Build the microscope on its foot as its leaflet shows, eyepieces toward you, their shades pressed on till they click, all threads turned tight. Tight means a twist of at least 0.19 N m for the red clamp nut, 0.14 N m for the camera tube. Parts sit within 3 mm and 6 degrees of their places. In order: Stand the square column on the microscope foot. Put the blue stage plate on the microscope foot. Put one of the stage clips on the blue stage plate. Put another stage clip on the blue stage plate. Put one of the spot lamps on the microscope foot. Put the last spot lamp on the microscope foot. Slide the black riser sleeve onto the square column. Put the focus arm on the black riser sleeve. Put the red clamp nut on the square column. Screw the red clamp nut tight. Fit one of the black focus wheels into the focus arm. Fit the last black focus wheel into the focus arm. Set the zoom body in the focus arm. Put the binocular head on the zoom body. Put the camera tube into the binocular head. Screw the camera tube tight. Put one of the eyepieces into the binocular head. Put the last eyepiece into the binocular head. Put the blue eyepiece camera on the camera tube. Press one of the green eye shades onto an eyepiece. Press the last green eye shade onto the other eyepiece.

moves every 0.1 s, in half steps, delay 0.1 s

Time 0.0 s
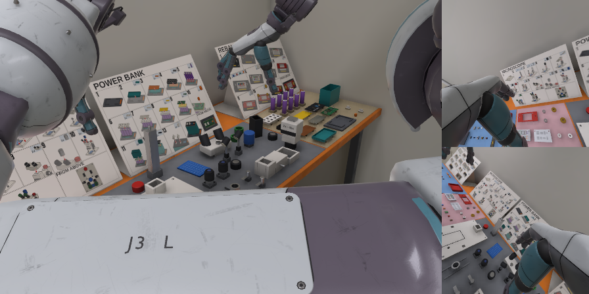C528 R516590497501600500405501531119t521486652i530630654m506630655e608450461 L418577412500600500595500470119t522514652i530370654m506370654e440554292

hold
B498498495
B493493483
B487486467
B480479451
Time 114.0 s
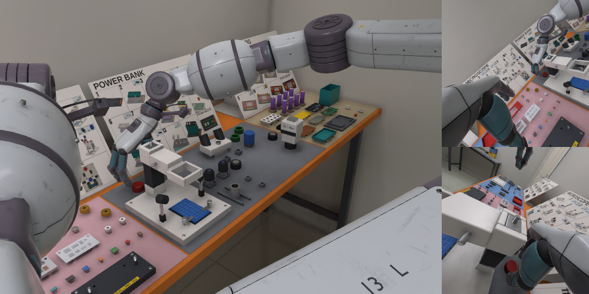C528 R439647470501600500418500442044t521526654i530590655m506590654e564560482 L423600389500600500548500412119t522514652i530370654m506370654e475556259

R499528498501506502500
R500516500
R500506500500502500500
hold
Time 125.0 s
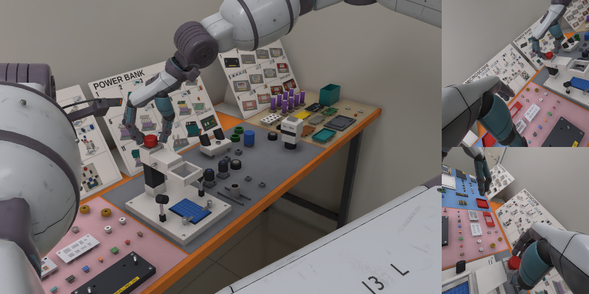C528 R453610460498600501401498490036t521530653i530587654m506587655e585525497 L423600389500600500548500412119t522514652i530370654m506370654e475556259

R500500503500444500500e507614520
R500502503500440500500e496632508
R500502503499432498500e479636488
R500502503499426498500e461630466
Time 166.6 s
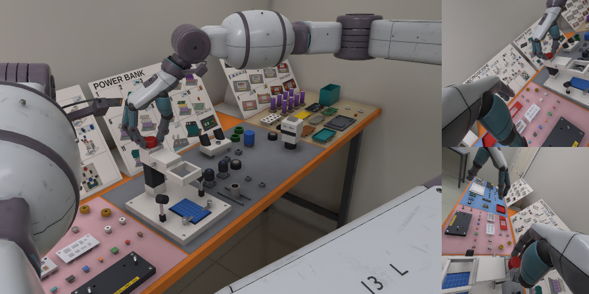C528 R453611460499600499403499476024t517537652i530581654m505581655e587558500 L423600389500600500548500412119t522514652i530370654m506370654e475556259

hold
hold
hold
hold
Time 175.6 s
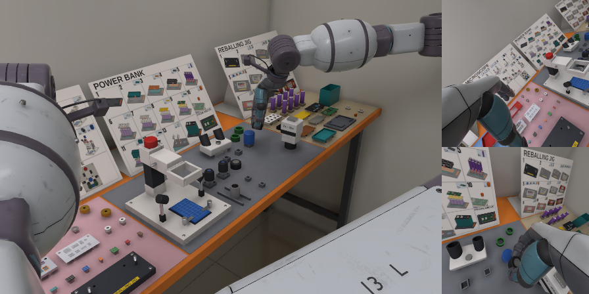C528 R522633525475591466501535594024t522536653i530580654m506580655e651563517 L423600389500600500548500412119t522514652i530370654m506370654e475556259

R429488415456504531500
R428488414457504533500e488532494
R428490414457504533500e485532493
R428490414456506531500
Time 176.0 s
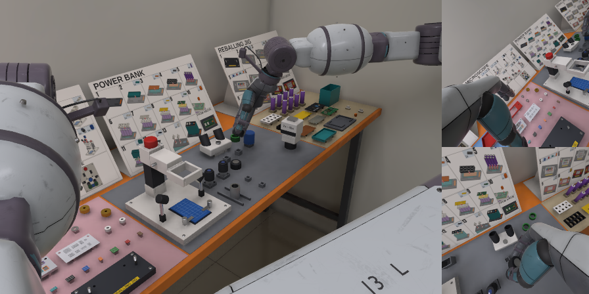C528 R506629506455569444493560579024t522536653i529580654m506580654e648570516 L423600389500600500548500412119t522514652i530370654m506370654e475556259

R427492412456506531500
R427492412457506533500
R427492412457504533500e476558483
R427494412458504530500e470560479
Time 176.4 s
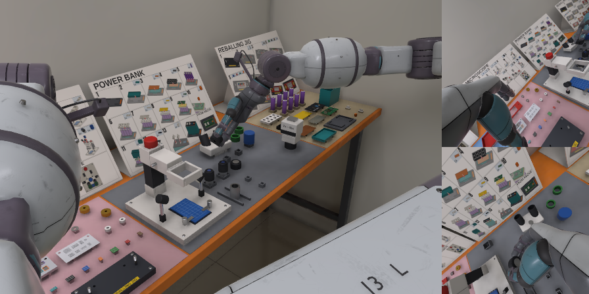C528 R490626487441539429480578559024t522536653i529580654m506580654e643581513 L423600389500600500548500412119t522514652i530370654m506370654e475556259

R431494417459506529500e470564475
R434494422464506528500e470566472
R445496434470504524500e471556474
R456498445477504516500
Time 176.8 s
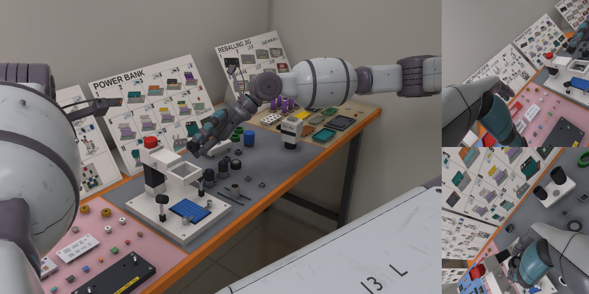C528 R478623473435511425467585541023t522536653i529580654m506580654e638590509 L423600389500600500548500412119t522514652i530370654m506370654e475556259

R469500463487504509500
R479502474492502506500
R488500487t500517495i500489497m500492497
Rt500516496i500490498m500493498
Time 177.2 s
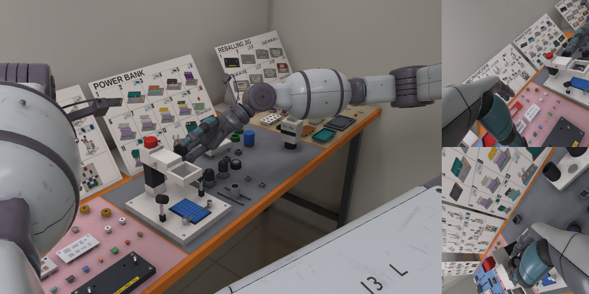C528 R472622466433501425463586534024t522536653i530580654m506580654e633597506 L423600389500600500548500412119t522514652i530370654m506370654e475556259

hold
Ri500490497
hold
R499502498502500499500
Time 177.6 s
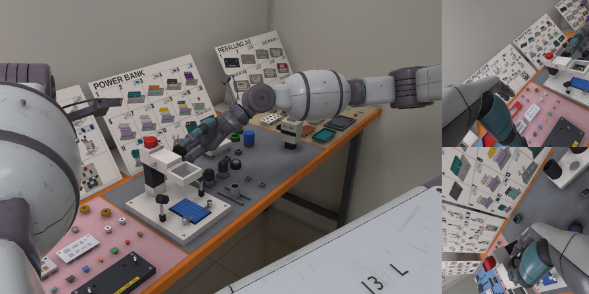C528 R471622465433500425462586534024t521535653i530580654m505580655e632597505 L423600389500600500548500412119t522514652i530370654m506370654e475556259

R497502495
R495502493502500499500
R494502495
R495500496
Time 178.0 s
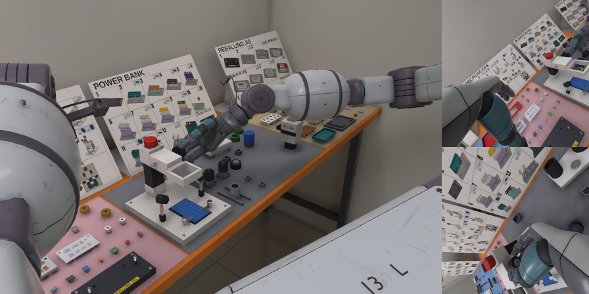C528 R471623465433502425463586535024t521535653i530580654m505580655e632597505 L423600389500600500548500412119t522514652i530370654m506370654e475556259

R498500497
R498500497
R497500495
R495500493
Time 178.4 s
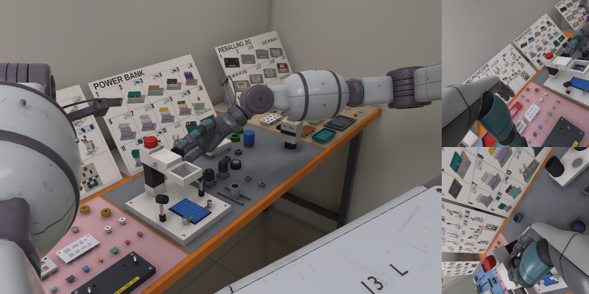C528 R470623464433502425463586535024t521535653i530580654m505580655e630597505 L423600389500600500548500412119t522514652i530370654m506370654e475556259

R494500492
R493498493
R493500493
R494500492
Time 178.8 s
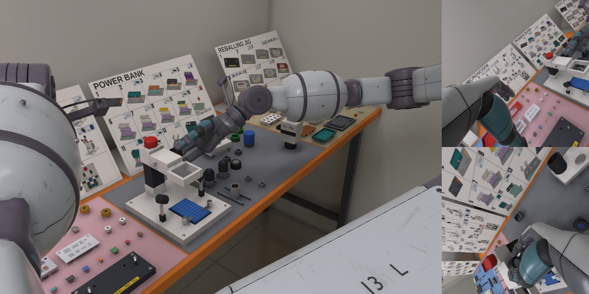C528 R469623463433502425463586535024t521535653i530580654m505580655e629597505 L423600389500600500548500412119t522514652i530370654m506370654e475556259

R494500492
R494500495
R495500493
hold
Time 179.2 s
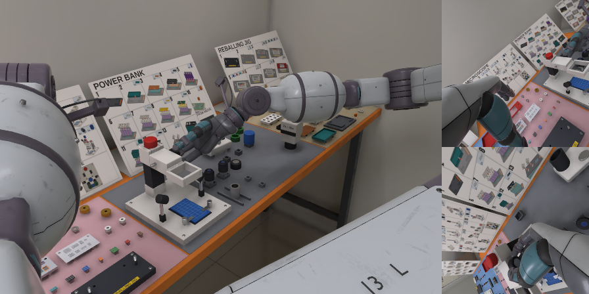C528 R467623461433502425463586535024t521535653i530579654m505580655e628598504 L423600389500600500548500412119t522514652i530370654m506370654e475556259

R498500497t501518495i499490497m501492497
Rt501521494i499488496
Rt501523493i499486496m501491496
Rt501519495i499489497m501493497
Rt500506498i500497499m500498499
Rt500499500i500501500m500501500
hold
Rt500499500i500501500m500501500
Ri500501500m500501500
Rt500497500i500503500m500503500
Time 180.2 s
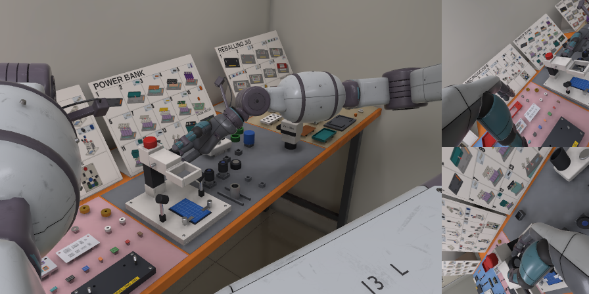C528 R467623461433502426463586535028t521533653i530581654m506581654e628598504 L423600389500600500548500412119t522514652i530370654m506370654e475556259

Rt500493500i500508500m500508500
Ri500510500
Rt501497500i500510501m500504500
R501500502i500507501 L501500502t500499500i500501500m500502500
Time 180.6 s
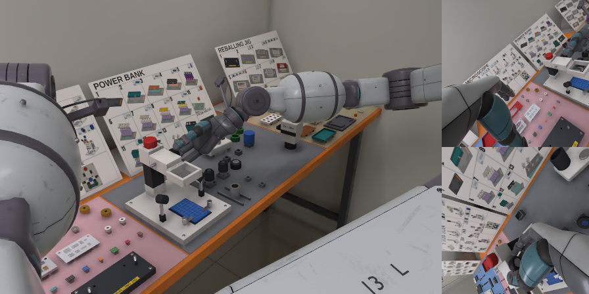C528 R467623461433502426463586535040t521527653i530587654m506588654e628598504 L423600389500600500548500412119t522514652i530370654m506370654e475556259

R512500513i499505501 L510500515500496500500t500495501i500505501m500505500
R525500529502498499500 L522500531500492500500t500492501i500508501m500508500
R544494545509494499500i500498500e543476519 L541502554500484500500t500490501i500510501m500510500
R563486553519490496500i500495500 L555502574498478501500t500490500i500510500m500511500
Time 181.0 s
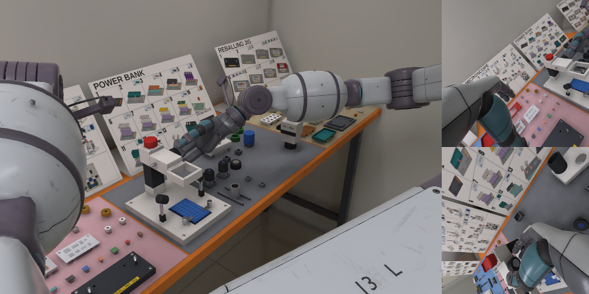C528 R471623464434503425463586535044t521527653i529594655m506589654e632596506 L426600393500600500552500414110t522507653i530377655m506376654e473557263

R580480563530484493500 L568502592498476501500t500489500i500510500m500511500
R591476568539480492500i500497500 L571502599498474501500t500489500i500510500m500511500
R595474567543476491500e570434529 L572502601500472500500t500489500i500510500m500511500e462522598
R597472566545476490500e567432525 L572504601501470502500t500489500i500511500m500511500e465520606
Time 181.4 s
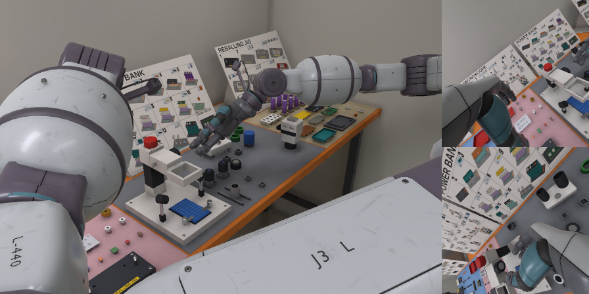C528 R485620475441519421463580547041t522527653i530589655m506589654e643588510 L438601409500600500564500424086t522495653i530389655m506388654e468561275

R597472566545476490500e568436520 L574502600500472503500t500489500i500511500m500511500e468520617
R597474563545476490500e567442514 L574504600498472501500t500490500i500511500m500511500e472524629
R595474565543476491500e566446509 L574502600498472501500t500491500i500511500m500511500e479522636
R595474565543476491500e566448507 L572504601498472501500t500492500i500505500m500505500e487520640
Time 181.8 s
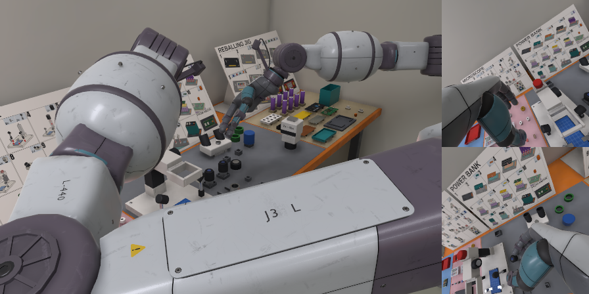C528 R506616488456547424459565564041t522527653i530589655m506589654e657575514 L453601429500600500579500439059t522482653i530403655m506402654e462566298

R597474563545476490500e567450501 L572502601498472501500t500498500i500504500m500504500e493516645
R596474562545476490500e568454498 L574504600500472500500t500498500m500502500e503514648
R596476562545476490500e567458494 L574504600498472501500t500501500i500503500m500501500e513512653
R596476559543476489500e569462490 L574504600498472501500t500495499i500505499m500502499e522510651
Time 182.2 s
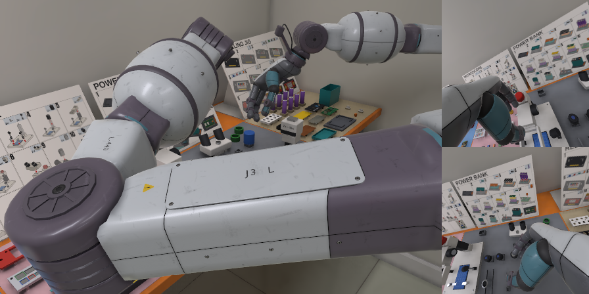C528 R529611503473574439450544575041t522527653i530589655m506589654e676563514 L470602452500600501591500459046t522476653i530410655m506410654e462570335

R596476559542476490500e571464486 L573502602498472501500t500498500i500500499m500501500e529494651
R596478559543478491500e574466484 L575506601498472501500i500499500e530452641
R596478559543478491500 L574504600498472501500e531410636
R597478556543478491500 L573500598500472500500e539392630
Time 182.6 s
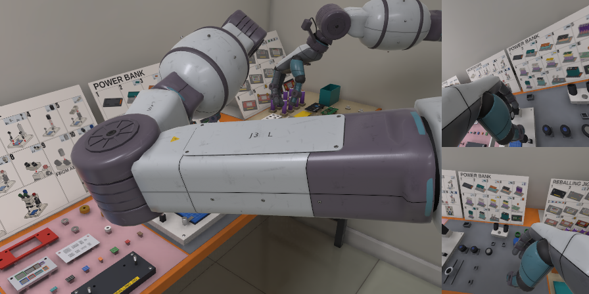C528 R550607516487591461440524576041t522527653i530589655m506589654e691556510 L486603473500600500598500478043t522474653i530411654m506411654e468561365

R593480554540478491500 L571502596500472500500e552388628
R583482551537480490500 L570506598500472500500e569394630
R569486542531484492500 L564528589501474502500e574434617
R556490534525486494500 L554556575501478502500e569494596
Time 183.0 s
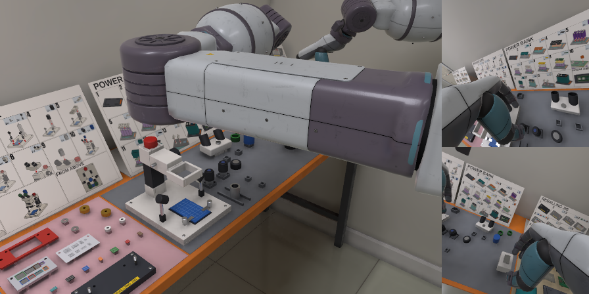C528 R567604527496599484431509571041t522527653i530589655m506589654e703552505 L499604490500600500600500496043t522474653i530411655m506411654e478545385

R539492524519490496500 L533590546500488500500e546542561
R525494514512494496500 L514610520e524562530
R511496505 L501618502502500499500e510566510
L499608498e506560501
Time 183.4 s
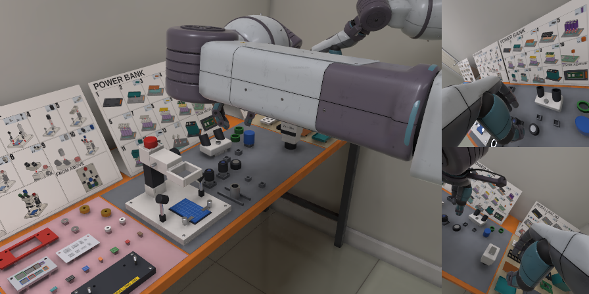C528 R577602533500600498425501567041t522527653i530589655m506589654e711550501 L507620501500600499600500507043t522474653i530411655m506411654e489549399

R501500502500500500500 L499590498e507552503
L502572499e507542503
L502552499e506530501
L500534500e503522498
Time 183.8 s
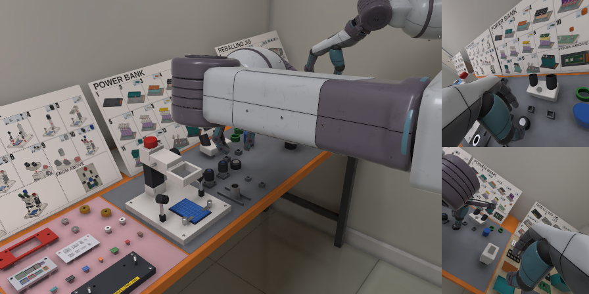C528 R577602533501600499425501566041t522527653i530589655m506589654e711549501 L507639501500600499600500507043t522474653i530411655m506411654e490559400

L499518498e502512499
Le500502500
hold
hold
